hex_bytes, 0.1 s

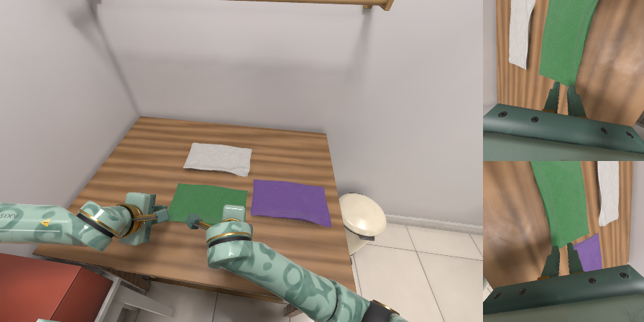R -22 524 237, -1 83 56, 10 -56 82, 16. L -223 521 265, 18 82 54, -11 56 -82, 16. Base. Head 6 49. Camera 641, 0 75 66, 100 0 0

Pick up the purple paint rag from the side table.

800800800800800800DA5800800800800800800DA9800800800800800
